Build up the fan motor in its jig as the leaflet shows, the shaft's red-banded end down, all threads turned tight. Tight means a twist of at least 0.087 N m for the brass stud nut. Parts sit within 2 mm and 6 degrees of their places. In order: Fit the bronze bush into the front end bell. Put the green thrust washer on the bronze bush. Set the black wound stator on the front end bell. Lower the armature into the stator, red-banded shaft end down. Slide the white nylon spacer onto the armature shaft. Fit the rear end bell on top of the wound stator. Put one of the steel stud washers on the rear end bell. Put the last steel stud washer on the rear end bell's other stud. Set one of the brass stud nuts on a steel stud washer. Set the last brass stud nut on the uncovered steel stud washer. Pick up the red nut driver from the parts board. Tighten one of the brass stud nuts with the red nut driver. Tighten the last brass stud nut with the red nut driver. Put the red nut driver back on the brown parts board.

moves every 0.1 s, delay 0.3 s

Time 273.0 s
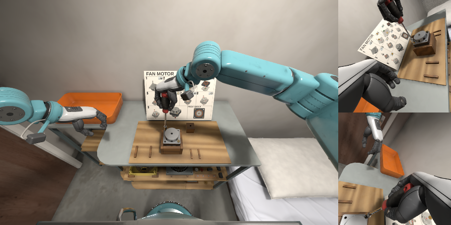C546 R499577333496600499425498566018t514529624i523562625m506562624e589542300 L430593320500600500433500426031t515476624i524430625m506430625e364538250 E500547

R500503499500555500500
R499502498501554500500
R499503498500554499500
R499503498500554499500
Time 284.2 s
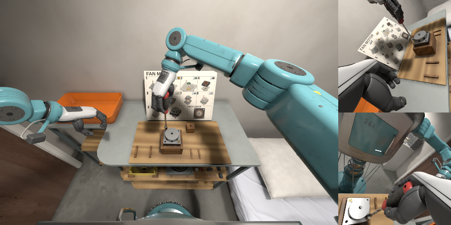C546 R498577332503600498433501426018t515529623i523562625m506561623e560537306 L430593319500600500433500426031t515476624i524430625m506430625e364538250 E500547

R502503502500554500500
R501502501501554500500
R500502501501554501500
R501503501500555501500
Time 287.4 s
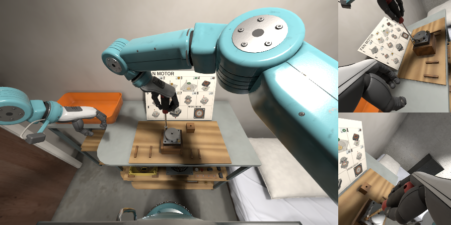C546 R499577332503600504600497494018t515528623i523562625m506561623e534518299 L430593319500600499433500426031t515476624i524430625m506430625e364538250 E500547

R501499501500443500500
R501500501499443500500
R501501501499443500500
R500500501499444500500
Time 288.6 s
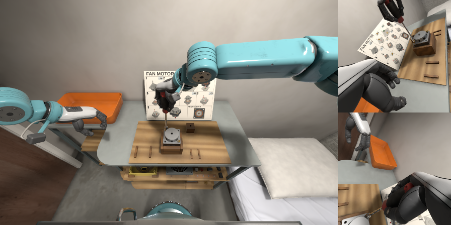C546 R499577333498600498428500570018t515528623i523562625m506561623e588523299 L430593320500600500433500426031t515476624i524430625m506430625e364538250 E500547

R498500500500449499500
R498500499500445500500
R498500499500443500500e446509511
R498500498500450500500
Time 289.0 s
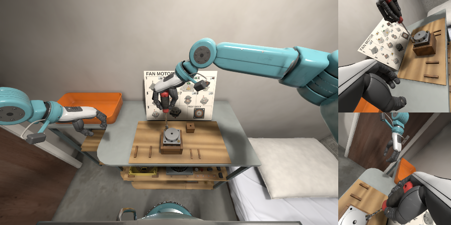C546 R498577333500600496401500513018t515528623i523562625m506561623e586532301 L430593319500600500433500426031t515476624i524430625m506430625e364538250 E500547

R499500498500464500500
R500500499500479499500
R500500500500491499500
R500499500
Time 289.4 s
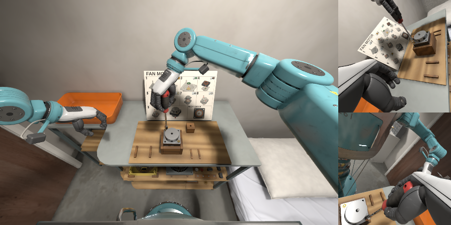C546 R498577333502600496420499440018t515528623i523562625m506561623e566537306 L430593319500600500433500426031t515476624i524430625m506430625e364538250 E500547

hold
hold
R500501499
R500503498
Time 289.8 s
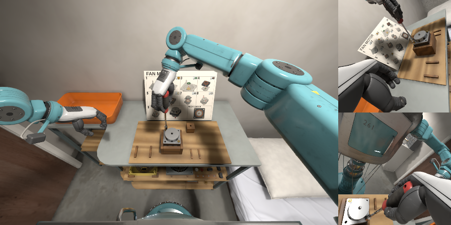C546 R498577332503600496433499426018t515528623i523562625m506561623e559537306 L430593319500600500433500426031t515476624i524430625m506430625e364538250 E500547

R500505498t502513497m499495499
R500505499
R500505500501511500500
R500505502501532499500
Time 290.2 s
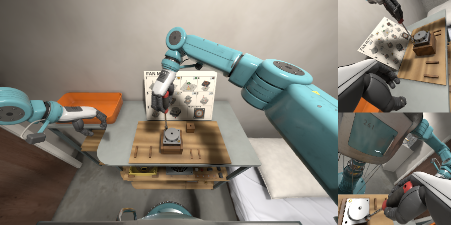C546 R498577332503600496433499426018t515528623i523562625m506561623e560537306 L430593319500600500433500426031t515476624i524430625m506430625e364538250 E500547

R501503503500548499500
R502503502500554500500
R501503502501555501500
R501502501501555501500
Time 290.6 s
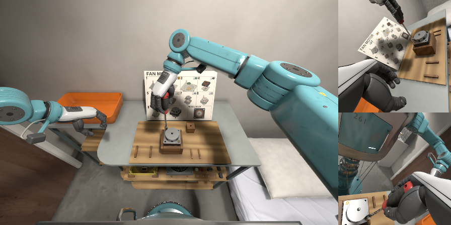C546 R497578332503600497419501441018t516528624i523562625m506561624e567538306 L430593320500600500433500426031t515476624i524430625m506430625e364538250 E500547

R502502501500555501500
R502503500500554501500
R501503500500554501500t500514497
R501502500501554500500
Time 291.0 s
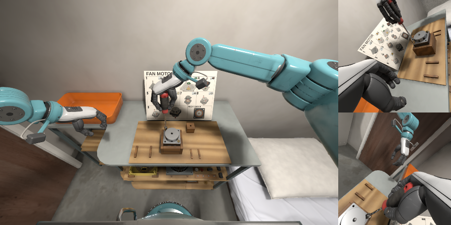C546 R498578333501600497401501515018t516528624i523562625m506561624e585535302 L430593320500600500433500426031t515476624i524430625m506430625e364538250 E500547

R501502500501555500500
R501503500501555500500
R502503500501555500500
R502503500501555500500
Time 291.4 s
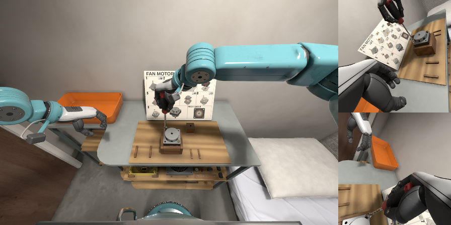C546 R498578333497600498440500580018t515528624i523562625m505561624e586525300 L430593320500600500433500426031t515476624i524430625m506430625e364538250 E500547

R501503500501555500500
R501502499501554499500
R501502498501554499500
R500503498501555499500
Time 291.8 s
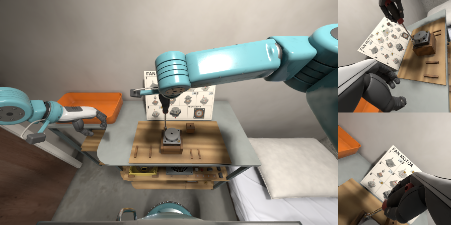C546 R499578333496600501515500599018t515529624i523562625m505561624e570522304 L430593320500600500433500426031t515476624i524430625m506430625e364538250 E500547

R500503498500555499500
R500503498500554499500
R500502499501554499500
R500502499501555499500
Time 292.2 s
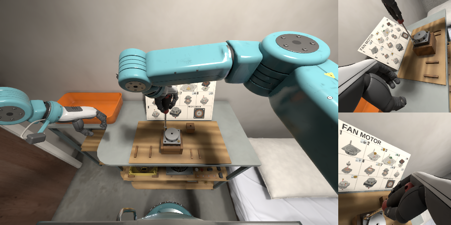C546 R499578333498600504580499560018t514529624i523562625m505561624e551526305 L430593320500600500433500426031t515476624i524430625m506430625e364538250 E500547

R499501499501543499500
R499501500501522499500
hold
hold
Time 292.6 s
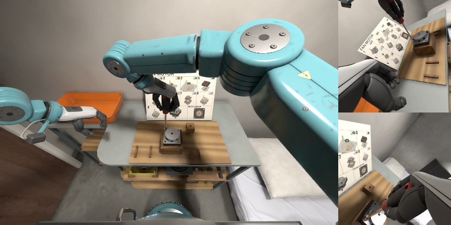C546 R499578332502600504599499486018t514529624i523562625m505561624e534520300 L430593320500600500433500426031t515476624i524430625m506430625e364538250 E500547

R499499500500500499500
R498498500500497498500e493493494
R500498500500477498500e508491501
R501499499500456499500e528494510
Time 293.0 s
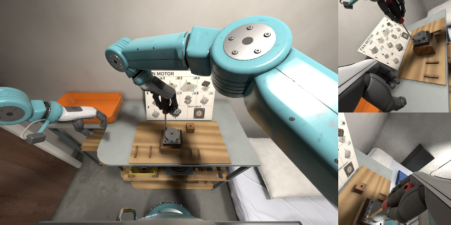C546 R499578332503600504594498467018t514529624i523562625m505561624e530520298 L430593319500600500433500426031t515476624i524430625m506430625e364538250 E500547

R502500500499445500500e542505517
R501499502500443500500t503513496m500495497e543504515 Le500500500
R501499502500444500500
R501499500500444500500e548499508
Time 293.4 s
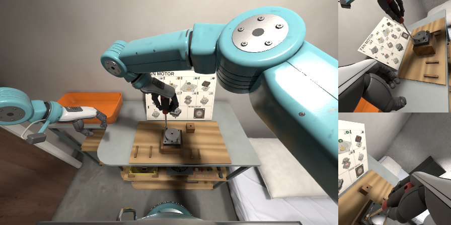C546 R499577331504600505600496498018t514529624i523562625m505561624e534518299 L430593319500600499433500426031t515476624i524430625m506430625e364538250 E500547

R501500500499443500500
R501500502499443500500
R500500502499443500500
R500500501499443500500e554504493
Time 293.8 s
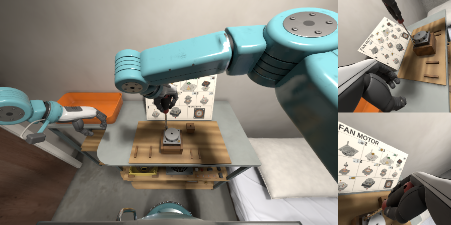C546 R499577332499600506569497572018t516529624i523562625m506561624e553518303 L430593320500600500433500426031t515476624i524430625m506430625e364538250 E500547

R500500501499443500500
R500500501499444500500t500513496
R499500501499449501500
R499500502499454501500
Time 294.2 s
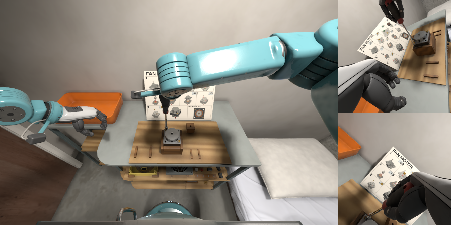C546 R499577332496600502493498600018t516529624i523562625m506561624e576520302 L430594320500600500433500426031t515476624i524430625m506430625e364538250 E500547

R498500502499456500500
R498500501500457500500e499515503
R498500501500457501500e490514506
R499500500500454500500
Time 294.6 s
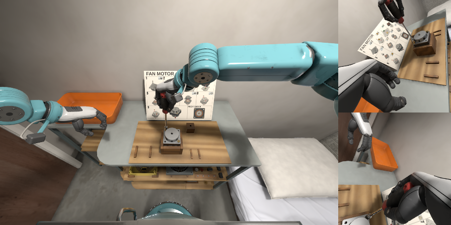C546 R499577333496600498427499568018t515529624i523562625m506561624e589526299 L430593319500600500433500426031t515476624i524430625m506430625e364538250 E500547

R499500500500449500500
R498500499499445500500
R498500499499443500500
R498500498500451500500e446500506
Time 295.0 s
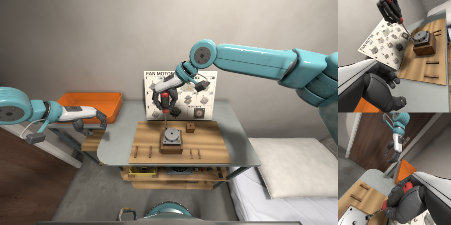C546 R498577333498600495401499511018t515529624i523562625m506561624e586533301 L430593319500600500433500426031t515476624i524430625m506430625e364538250 E500547

R499500498500465500500
R500499499501480499500
hold
hold
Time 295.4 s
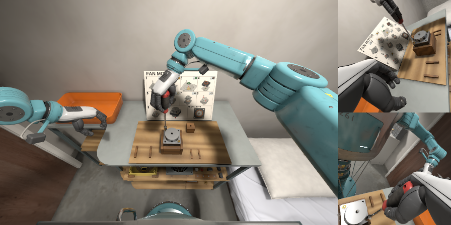C546 R498577332501600494421497439018t515529624i523562625m506561623e566538306 L430593319500600500433500426031t515476624i524430625m506430625e364538250 E500547

hold
hold
R501500500
R502502500
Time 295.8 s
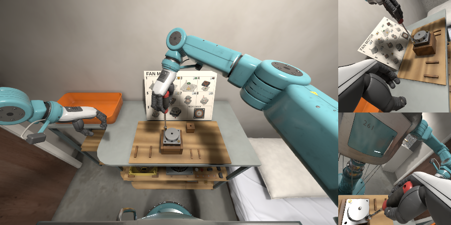C546 R498577332503600495433498426018t515529624i523562625m506561623e559537306 L430593319500600499433500426031t515476624i524430625m506430625e364538250 E500547

R502503500
R501504500
R501505500500513500500
R501504501500534499500
R502503501501549499500
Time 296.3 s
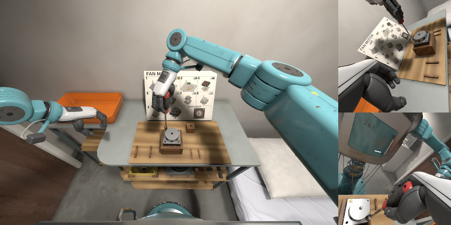C546 R498578332503600495432498426018t515529624i523562625m506561623e560538306 L430593320500600500433500426031t515476624i524430625m506430625e364538250 E500547

R502503500501554500500
R502503499500555501500
R501502500500555501500
R501502499500555501500
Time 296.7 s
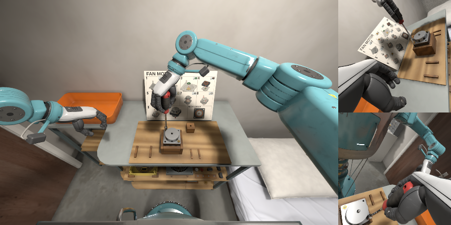C546 R498578333502600495409500459018t514528624i523561625m506561623e573539305 L430593320500600500433500426031t515476624i524430625m506430625e364538250 E500547

R500503499501554501500
R500503498501554500500
R500503499500554500500
R499502500501555501500
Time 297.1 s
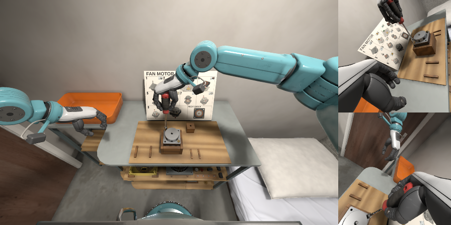C546 R498578332498600496407500536018t514528624i523561625m506561623e589532300 L430593320500600500433500426031t515476624i524430625m506430625e364538250 E500547

R499502500501555500500
R500503500501555500500t503514497
R500503500501555500500
R500502500501555499500
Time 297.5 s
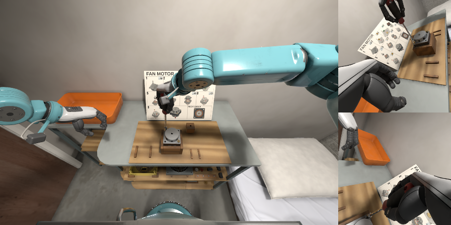C546 R498578332495600499459499591018t514528624i523561625m506561623e584525301 L430593320500600500433500426031t515476624i524430625m506430625e364538250 E500547

R499502500501555499500
R499503500501555499500
R500503500500554499500
R500503499500554499500
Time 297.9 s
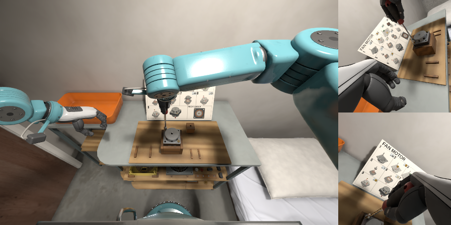C546 R498578332496600504536498593018t515529624i523562625m506561623e564524305 L430593320500600500433500426031t515476624i524430625m506430625e364538250 E500547

R500503500501555499500
R500502500501555499500
R500502501501554499500
R500501501501541499500
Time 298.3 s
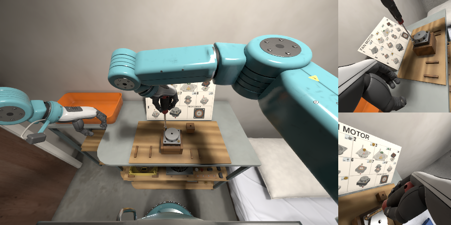C546 R498578332500600505591498541018t515529624i523562625m506561623e544525304 L430593320500600500433500426031t515476624i524430625m506430625e364538250 E500547

R499501501501520500500
hold
hold
R500499500
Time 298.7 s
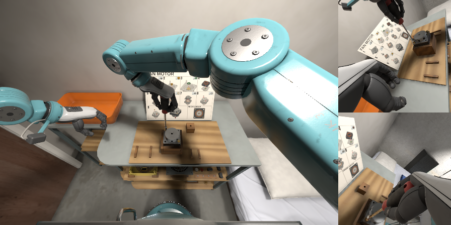C546 R498578332505600504596497471018t515529624i523562625m506561623e529521298 L430593320500600500433500426031t515476624i524430625m506430625e364538250 E500547

R501498499501500500500
R502498497501496500500
R503498498500477500500e519494507
R502499499500456500500t501513496m501496499e532500514
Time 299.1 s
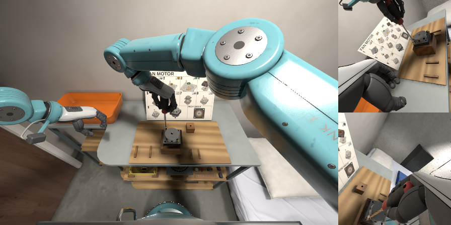C546 R498578332505600504594497467018t515529624i523562625m506561623e528521297 L430593320500600500433500426031t515476624i524430625m506430625e364538250 E500547

R501499501500446501500e540501515
R501499501500444501500e542502513
R501499501500443500500
R501500501500443500500e544487503
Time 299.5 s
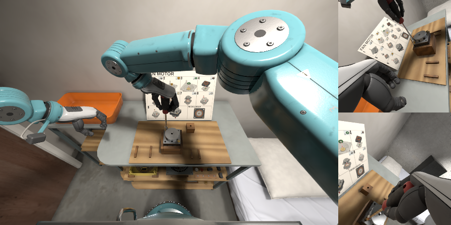C546 R499578332503600506600497498018t515529624i523562625m506561624e536519300 L430593320500600500433500426031t515476624i524430625m506430625e364538250 E500547

R500499501499443500500
R501500500499443499500
R501500501499443500500
R500500502499444500500
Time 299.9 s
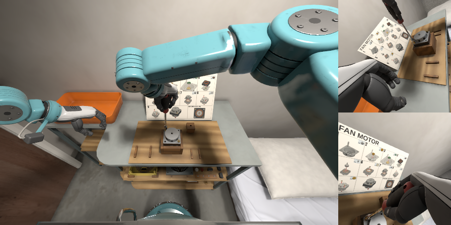C546 R499577332497600506569498573018t515529624i523562625m507562624e554516302 L430593319500600500433500426031t515476624i524430625m506430625e364538249 E500547

R500500501499445500500
R499500501499446500500e541515493
R499501501499449500500
R499500502499454501500
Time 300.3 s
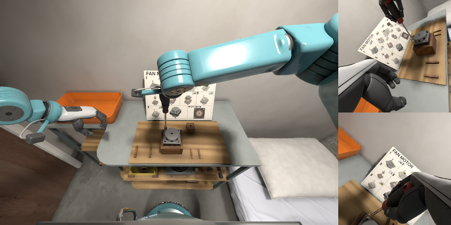C546 R499577332495600501493499600018t515529624i523562625m507562624e576517301 L430593319500600500433500426031t515476624i524430625m506430625e364538250 E500547

R499500501499456501500
R499500501499456500500e498518504
R499501501499456500500
R498500500500453500500e479521510
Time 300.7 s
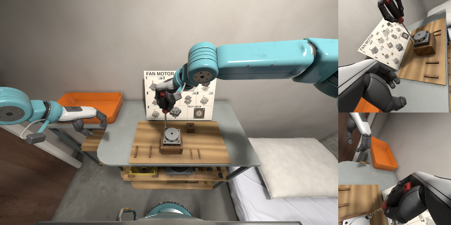C546 R498577333496600496428500569018t515529624i523562625m507562624e588524299 L430593319500600500433500426031t515476624i524430625m506430625e364538250 E500547

R498501500500448500500
R498500499500445500500
R498500498499443500500e444507509
R499499498500451500500
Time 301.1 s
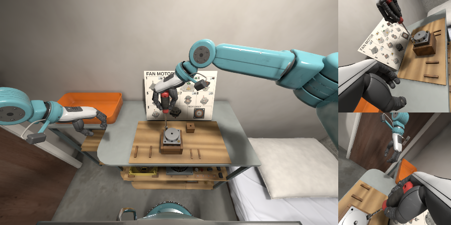C546 R498577333499600494401500512018t515529624i523562625m507562624e585533301 L430594320500600500433500426031t515476624i524430625m506430625e364538250 E500547

R499499499500465500500
R500500499500480499500
hold
R500500500501498499500
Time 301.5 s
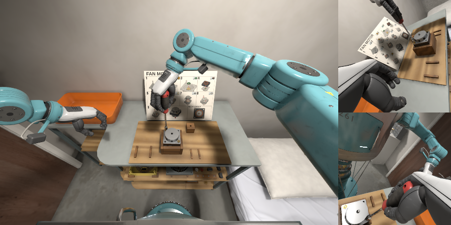C546 R498577333503600494421498439018t515529624i523562625m507562624e565537306 L430594320500600500433500426031t515476624i524430625m506430625e364538250 E500547

hold
hold
R500501501
R500504501
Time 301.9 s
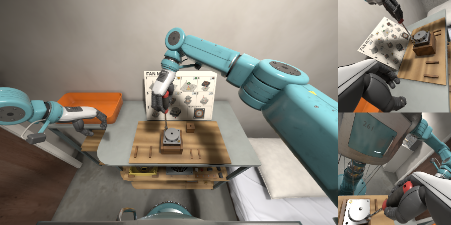C546 R498577332505600494433499426018t515529624i523562625m507562624e558537306 L430594320500600500433500426031t515476624i524430625m506430625e364538250 E500547

R500506501500514500500
R500505502501535500500
R502504502501540500500
R502503501500531500500
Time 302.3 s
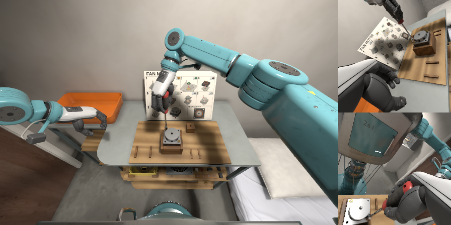C546 R498578333505600495433499426018t515529624i523562625m507562624e558537306 L430594320500600500433500426031t515476624i524430625m506430625e364538250 E500547

R501502500499522500500
R500503501500518500500
R501503501500518500500
R502503500500518500500
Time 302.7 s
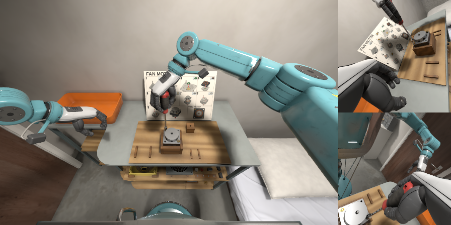C546 R497578333502600494407500463018t515529624i523562625m507561624e573539305 L430594320500600500433500426031t515476624i524430625m506430625e364538250 E500547

R502503500500526500500
R502503501501540499500t502513497m499495498
R502502501500542500500
R502502499500532501500
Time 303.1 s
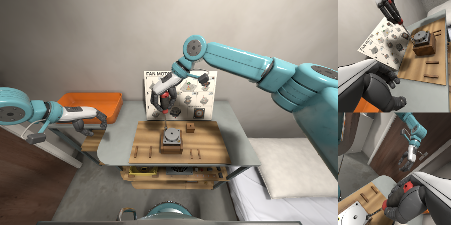C546 R498578333500600494401500489018t515529624i523562625m507561624e580538303 L430594320500600500433500426031t515476624i524430625m506430625e364538250 E500547

R501503500500522501500
R501503500500519500500
R501503500500518500500
R501503499500518500500
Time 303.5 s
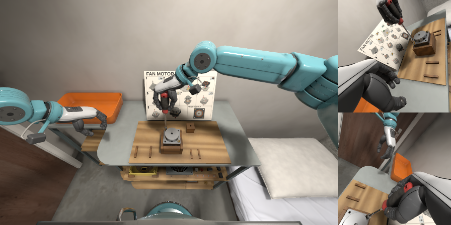C546 R498578333497600495408500539018t515529624i523562625m506561624e588533300 L430594320500600500433500426031t515476624i524430625m506430625e364538250 E500547

R501503499500524499500
R502503499500538499500
R502503499500550499500
R501502499501554500500
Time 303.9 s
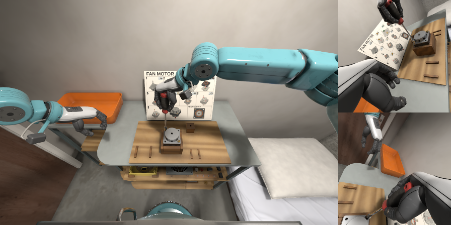C546 R498578333495600496421499562018t515529624i523562625m506561624e589529299 L430594320500600500433500426031t515476624i524430625m506430625e364538250 E500547

R501502499501555500500
R501503499501555500500
R500502498501555499500
R500502498501555499500
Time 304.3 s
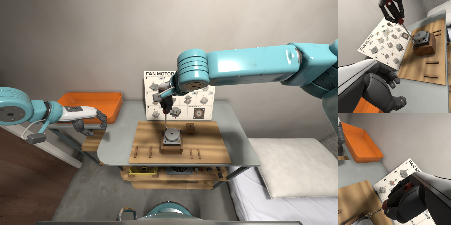C546 R499578333494600499473500596018t515529624i523562625m506561624e581525302 L430594320500600500433500426031t515476624i524430625m506430625e364538250 E500547

R500502498501555499500
R500503498501555499500
R499503498501554499500
R499503498501554499500
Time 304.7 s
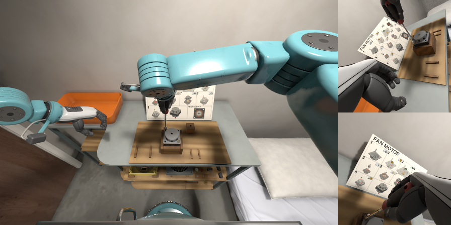C546 R499578333495600504550499587018t515529624i523562625m506561624e561525305 L430594320500600500433500426031t515476624i524430625m506430625e364538250 E500547

R499502499501555499500
R499502499501555499500
R498502500501545499500
R498502500501524500500
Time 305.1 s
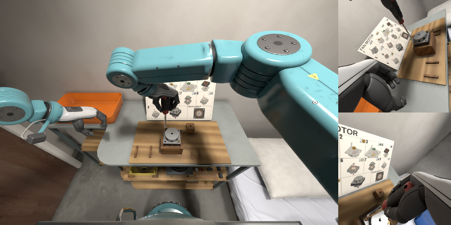C546 R499578332500600506596498527018t515529624i523562625m506561624e543523303 L430594320500600500433500426031t515476624i524430625m506430625e364538250 E500547

hold
R501502500500501500500
hold
Re496495497
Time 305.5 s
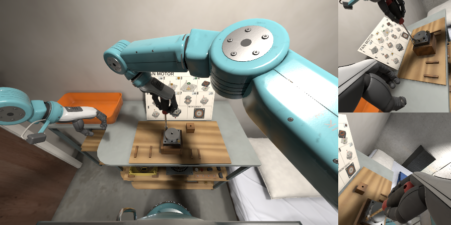C546 R498578332504600506595498468018t515529624i523562625m506561624e530521298 L430594320500600500433500426031t515476624i524430625m506430625e364538250 E500547

R500502500500504500500e490490493
R501501501500511500500e487491490
R501501502499510500500
hold
